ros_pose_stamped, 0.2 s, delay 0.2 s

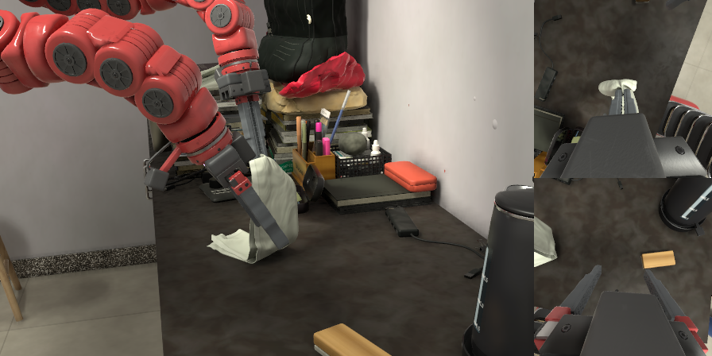R 557 -438 156, 50 7 -86, 14 -99 0, 79. L 590 -185 197, 11 -29 -95, -92 -39 2, 3. Camera 415 -1273 474, 16 95 -28, 98 -18 -5
right_pose: {position: {x: 0.5568, y: -0.4384, z: 0.1555}, orientation: {x: -0.963, y: -0.067, z: -0.260, w: 0.019}}
right_gripper: {position: 0.0794}
left_pose: {position: {x: 0.5901, y: -0.1854, z: 0.1969}, orientation: {x: 0.825, y: -0.543, z: 0.126, w: 0.093}}
left_gripper: {position: 0.0032}

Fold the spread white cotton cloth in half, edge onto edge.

right_pose: {position: {x: 0.5570, y: -0.4388, z: 0.1553}, orientation: {x: -0.963, y: -0.067, z: -0.260, w: 0.019}}
left_pose: {position: {x: 0.6001, y: -0.2131, z: 0.1488}, orientation: {x: 0.825, y: -0.544, z: 0.129, w: 0.088}}
left_gripper: {position: 0.0018}
